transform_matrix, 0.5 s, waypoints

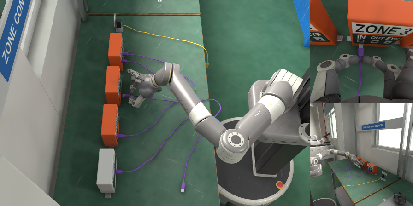R 720 -12 903, 65 -2 -76, 5 -100 7, 8, tips 0 -18 158, 30 121 159, 0 14 161, -30 122 158. Camera 547 765 2192, 4 -50 -87, -100 -8 1
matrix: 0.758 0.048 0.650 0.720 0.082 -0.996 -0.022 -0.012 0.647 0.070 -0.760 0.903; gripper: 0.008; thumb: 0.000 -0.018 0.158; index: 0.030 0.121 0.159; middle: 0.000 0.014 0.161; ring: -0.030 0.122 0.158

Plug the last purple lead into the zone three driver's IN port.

matrix: 0.736 0.059 0.675 0.734 0.065 -0.998 0.016 -0.011 0.674 0.032 -0.738 0.901; gripper: 0.000; thumb: 0.000 -0.009 0.153; index: 0.030 0.120 0.160; middle: 0.000 0.000 0.154; ring: -0.030 0.123 0.158
